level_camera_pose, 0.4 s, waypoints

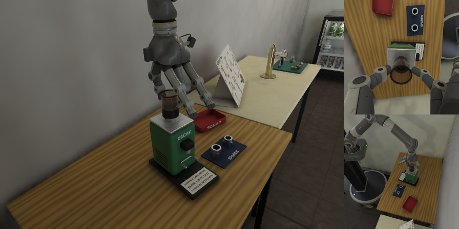R -24 284 572, 0 100 0, 64 0 -77, 52, tips 0 -39 176, 30 125 156, 0 36 178, -30 124 157. Camera 544, -3 51 86, 100 6 0
R494571393500600500564500423052t500500500i500500500m500500500r500500500

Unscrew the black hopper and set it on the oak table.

R494571393500600500555500416050t500503500m500498501r500501499
